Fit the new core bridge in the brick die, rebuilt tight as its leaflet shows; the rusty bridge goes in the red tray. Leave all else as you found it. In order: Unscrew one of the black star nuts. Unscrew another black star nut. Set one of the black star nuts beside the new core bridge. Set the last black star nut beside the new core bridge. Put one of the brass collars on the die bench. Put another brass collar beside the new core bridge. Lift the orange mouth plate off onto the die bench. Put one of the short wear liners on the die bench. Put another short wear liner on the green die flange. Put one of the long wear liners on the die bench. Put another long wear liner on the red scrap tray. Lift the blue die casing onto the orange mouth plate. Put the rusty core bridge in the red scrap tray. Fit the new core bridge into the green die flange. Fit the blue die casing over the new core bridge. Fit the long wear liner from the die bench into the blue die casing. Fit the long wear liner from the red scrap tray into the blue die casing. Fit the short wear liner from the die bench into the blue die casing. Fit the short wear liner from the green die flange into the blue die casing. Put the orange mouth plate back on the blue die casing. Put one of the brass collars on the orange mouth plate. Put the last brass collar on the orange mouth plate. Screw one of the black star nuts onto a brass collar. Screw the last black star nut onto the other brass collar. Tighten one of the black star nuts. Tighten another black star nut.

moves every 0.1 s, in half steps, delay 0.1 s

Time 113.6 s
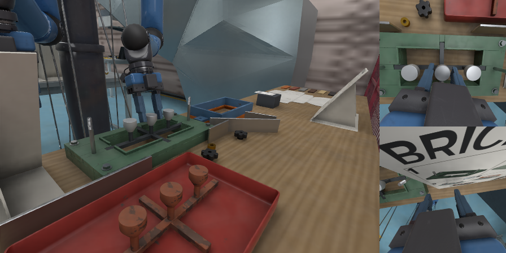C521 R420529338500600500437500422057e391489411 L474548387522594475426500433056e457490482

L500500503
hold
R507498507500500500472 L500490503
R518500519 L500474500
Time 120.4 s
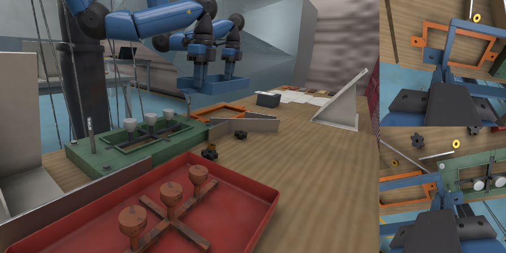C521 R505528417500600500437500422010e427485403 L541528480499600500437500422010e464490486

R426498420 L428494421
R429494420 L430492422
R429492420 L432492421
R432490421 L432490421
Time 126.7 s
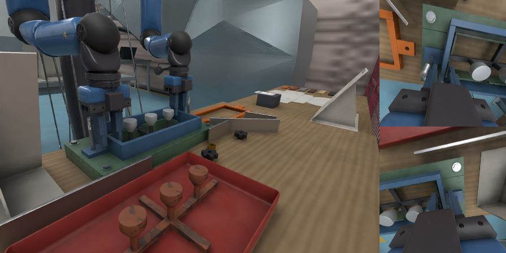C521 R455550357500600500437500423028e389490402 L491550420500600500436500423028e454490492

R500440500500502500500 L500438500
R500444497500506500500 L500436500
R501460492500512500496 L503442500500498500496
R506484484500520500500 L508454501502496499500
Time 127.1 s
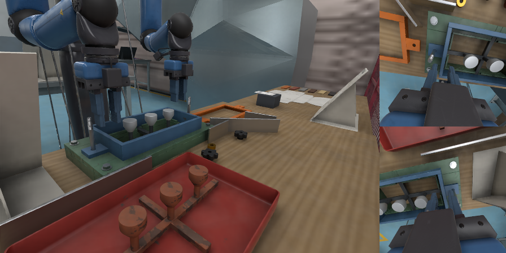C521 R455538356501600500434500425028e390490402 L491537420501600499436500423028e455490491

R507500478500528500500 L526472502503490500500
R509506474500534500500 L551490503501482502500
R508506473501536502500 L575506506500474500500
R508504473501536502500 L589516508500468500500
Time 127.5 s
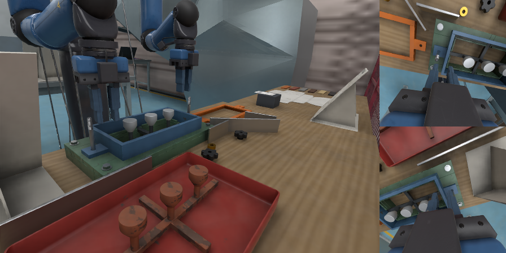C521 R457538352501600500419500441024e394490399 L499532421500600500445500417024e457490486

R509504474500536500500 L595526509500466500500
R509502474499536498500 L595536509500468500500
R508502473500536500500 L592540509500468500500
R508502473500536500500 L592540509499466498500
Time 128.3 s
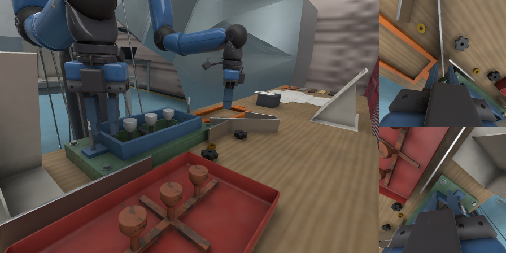C521 R460539340500600500400500493024e402490392 L540547425500600500492500400024e478487472

R509502474500534500500 L573526507502474499500
R508502473500534500500 L549518504502482499500
R508502473500536500500 L527510500499490498500
R508502473499536498500 L510502500
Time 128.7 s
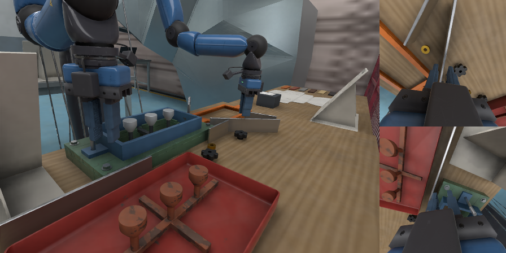C521 R462540334500600500402500520024e406489388 L554552427499600500509500400024e487483468

R506502474499536498500
R506500474500536500500
R507502475500536500500
R509502474500534500500
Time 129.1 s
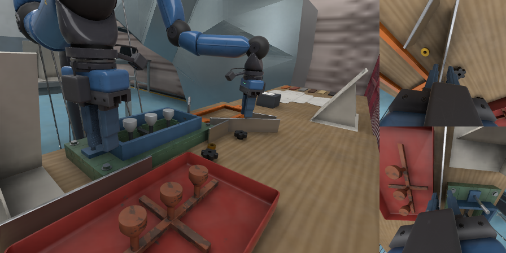C521 R464541328500600500412500547024e409488384 L555552427500600500510500400024e487483468

R507502478500528500500
R504500485500520500500
R503500493500510500500
R500500497500504500500
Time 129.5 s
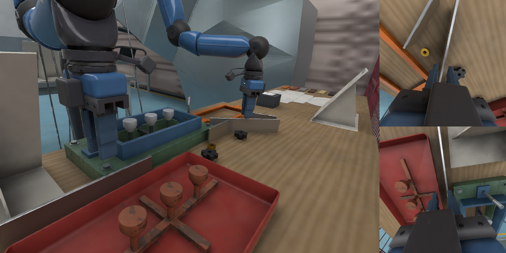C521 R466541324500600500422500562024e411488382 L555553427500600500509500400024e487483468

hold
L500500500
hold
hold
hold
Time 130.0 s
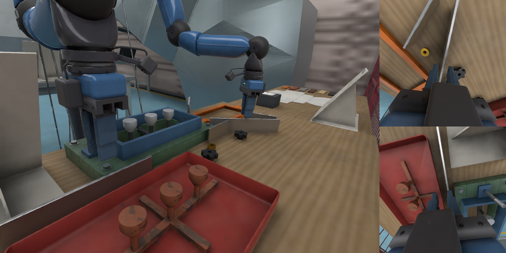C521 R466541323500600500423500563024e411487382 L555553427500600500509500400024e487483468

R498498501 L499498498
R497498502
hold
hold
hold
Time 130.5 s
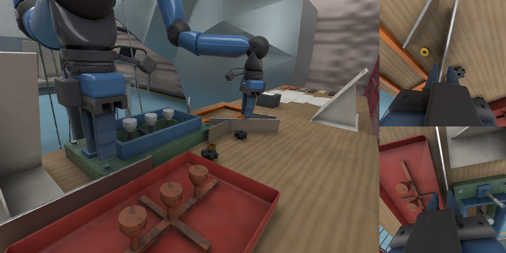C521 R465541324500600500422500563024e411488382 L555552427500600500509500400024e487483468

L498518501502498499500
L498532501
L500526500
L502512499
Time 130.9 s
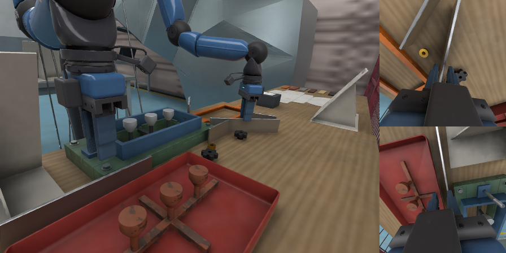C521 R465541324500600500422500563024e411488382 L555557427500600500510500401024e488483468

L500504500
hold
L498500501500500500476
hold
hold
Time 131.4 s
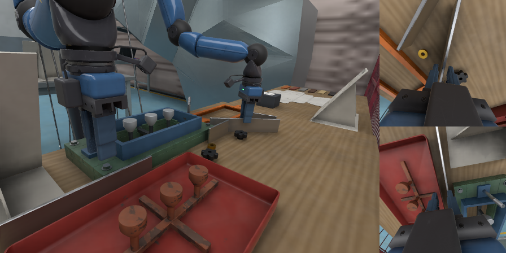C521 R465541324500600500422500563024e411488382 L554558427500600500510500401024e488483468

hold
hold
hold
L500496500
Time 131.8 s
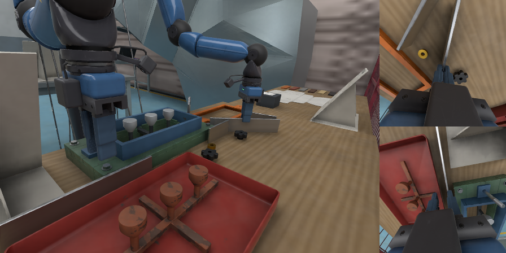C521 R465541324500600500422500563024e411488382 L554558427500600500510500401006e488483468

L500480500
L500456500
L497424495500498500500
L486404490500496500500
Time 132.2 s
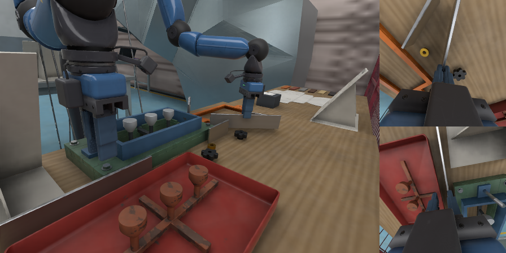C521 R466541324500600500422500563024e411488382 L554550427500600501511501401006e486483468

L463414479500492500500
L443438467500486500500
L425460455500482500500
L413472446500480500500
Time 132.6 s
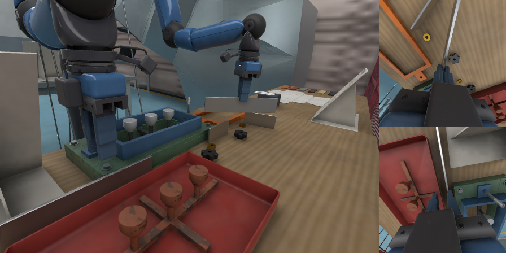C521 R465541324500600500422500563024e411488382 L543536420500600501521501402006e480485468

L406486444498478501500
L404498443498478501500
L404504443500478500500
L405502442500476500500
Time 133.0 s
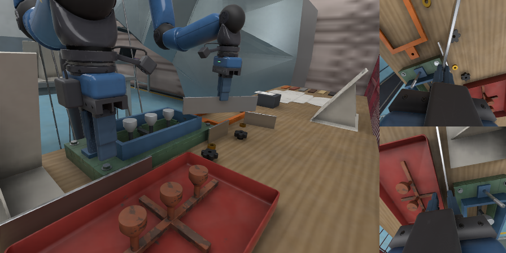C521 R465541324500600500422500563024e411488382 L523535407500600501538501407006e472487468

L405500442498476501500
L404498443498478501500
L404496443498478501500
L403496441498478501500
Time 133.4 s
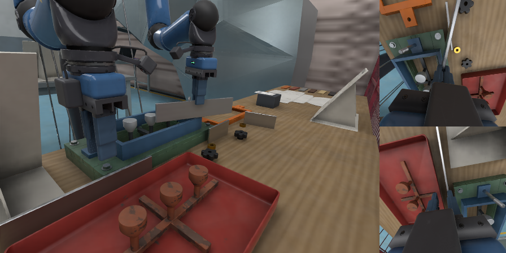C521 R465541324500600500422500563024e411488382 L502536394500600500554500416006e467487465

L406496443500478500500
L413494449500478500500
L432494460498484501500
L457494474498490501500
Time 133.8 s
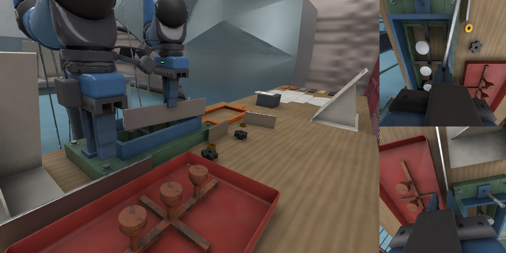C521 R465541323500600500422500563024e411488382 L484536383500600501566500425006e464486460

L479496488
L494494495
hold
hold
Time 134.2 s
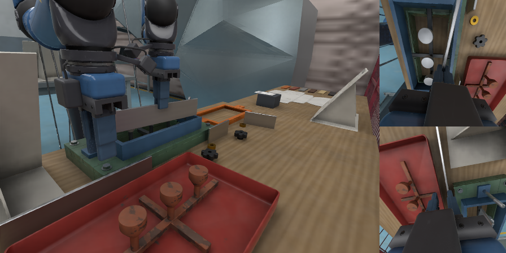C521 R465541324500600500422500563024e411488382 L482536381500600500568500427006e464485458

L498512501
L500524500499498498500
L507522495500492500500
L515512487500486500500
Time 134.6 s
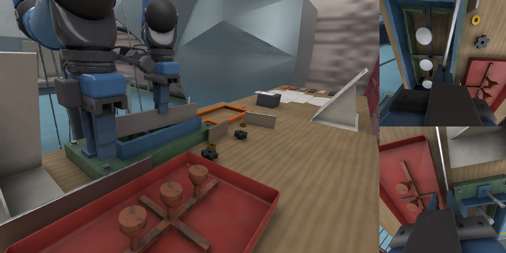C521 R465541324500600500422500563024e411488382 L482541381500600500570500428006e464485458

L520508483500482500500
L518510485500482500500
L510512490
L502514499
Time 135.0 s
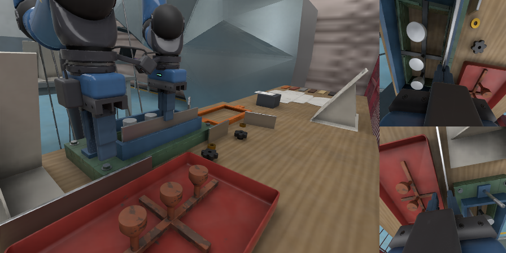C521 R465541323500600500422500563024e411488382 L486544378500600500577500437006e466484455

L498512501499500498500
L498510501
L498506501
L500504500
